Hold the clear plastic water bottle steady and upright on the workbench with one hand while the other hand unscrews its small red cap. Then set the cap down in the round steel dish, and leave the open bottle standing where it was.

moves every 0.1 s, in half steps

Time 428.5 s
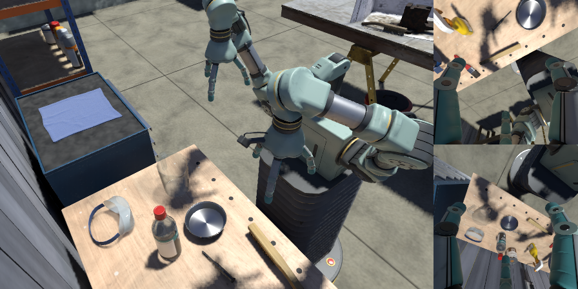C544 R497627457500600500557500418142t500418647i571541647m429541647e508602518 L529638370500600500443500582142t500582647i571459647m429459647e593608362

R503498501 L503498501
R503494501 L503496501
R503486501e498490496 L503488501e496490500
R503474501e498476496 L503474501e496478500
R503460501e495462498 L504460503e495462498
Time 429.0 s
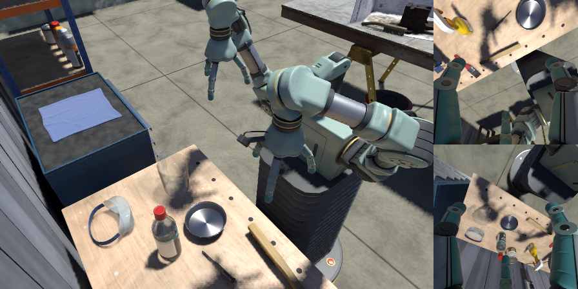C544 R497626457500600500557500418142t500418647i571541647m429541647e508600518 L529637370500600500442500582142t500582647i571459647m429459647e593606362

R503450501e496452497 L504448503e496452500
R503438501e504444494 L503438501e494444505
R503434501e507440492 L503434501e494442510
R503436501e505444493 L503438501e495444507
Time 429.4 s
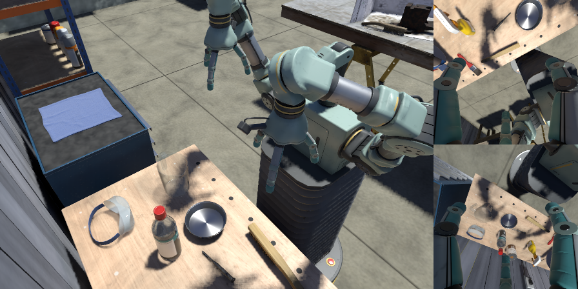C544 R497616457500600500557500418142t500418647i571541647m429541647e509591517 L529627370500600500443500582142t500582647i571459647m429459647e593597363

R503442501e500446496 L503442501e495448503
R503444501e496448497 L503444501e496448500
R503444501e496446497 L503444501e496448500
R504444503e498446496 L503444501e496446500
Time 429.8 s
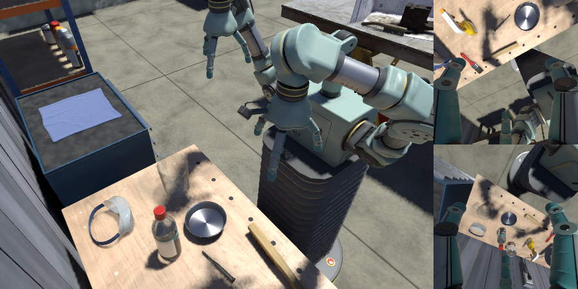C544 R497606457500600500557500418142t500418647i571541647m429541647e509582517 L529617370500600500443500582142t500582647i571459647m429459647e593588363

R504446503e495448498 L503446501e495448498
R504446503e495448498 L504446503e495448498
R503446501e494448496 L504446503e495448498
R501442502e499446494 L503442501e494446501
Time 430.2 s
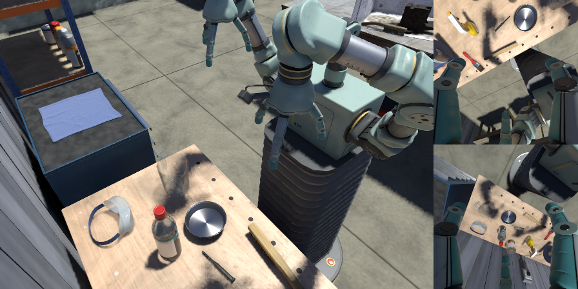C544 R497597457500600500557500418142t500418647i571541647m429541647e509573517 L529608370500600500442500582142t500582647i571459647m429459647e593579363

R503444501e497446495 L503444501e494448501
R503446501e496448497 L503446501e496448500
R503446501e496448497 L503446501e496448500
R503446501e496448497 L503446501e495448498
